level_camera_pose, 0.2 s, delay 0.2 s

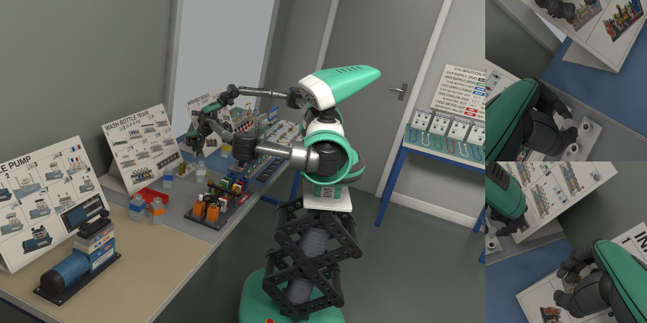R -61 719 1905, 0 100 1, -99 0 -15, 17, tips 15 31 124, 24 62 125, 6 63 126, -10 40 66, -21 39 60. L -92 798 1755, -1 100 0, 59 1 -81, 3, tips 15 -33 123, 16 -59 125, 7 -45 63, -10 -41 57, -22 -41 51. Base. Camera 882, 7 42 91, 99 -17 0
R485680726500600501401500485017t500500500i500500500m500500500r500500500l500500500 L477700689499600500559501419003t500500500i500500500m500500500r500500500l500500500 B500500500

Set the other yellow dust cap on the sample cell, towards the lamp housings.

R485679723499600501401499488017t500501500i500501500 L481681669499600499551500414000t501486496i502514495m500499499r500498499
